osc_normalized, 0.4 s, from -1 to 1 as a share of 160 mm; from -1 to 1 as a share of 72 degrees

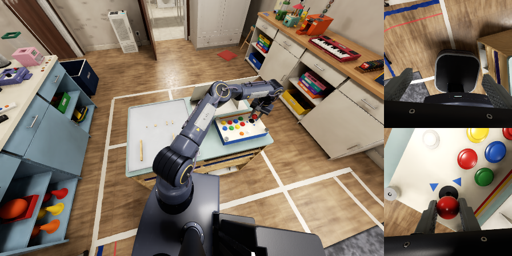R -360 -635 104, 0 0 -100, 86 -51 0, 33. L 424 131 377, 0 0 -100, 0 -100 0, 110. Base. Head -83 57. Camera -21 -71 756, 7 -55 -83, -99 -12 0

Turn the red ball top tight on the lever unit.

[0.005, 0.001, -0.001, 0.000, 0.000, -0.180, 0.13, -0.001, -0.002, 0.001, 0.000, 0.000, 0.000, -1.00, 0.000, 0.000, 0.000, 0.000, 0.000]
